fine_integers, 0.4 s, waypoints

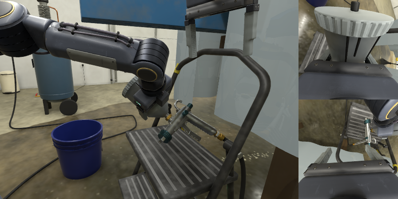R 450 -430 802, 10 -14 -98, 46 89 -8, 110. L 537 -261 623, 68 20 -70, 71 -42 57, 87. Camera 62 -433 802, 89 36 -29, 38 -92 2
45047,-43012,80211,7008,29183,-1698,11000,53720,-26064,62340,22157,15308,10699,8698

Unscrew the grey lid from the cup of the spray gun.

44255,-38769,85088,9215,27898,-2088,11000,51103,-27935,67454,21745,12482,15490,7718
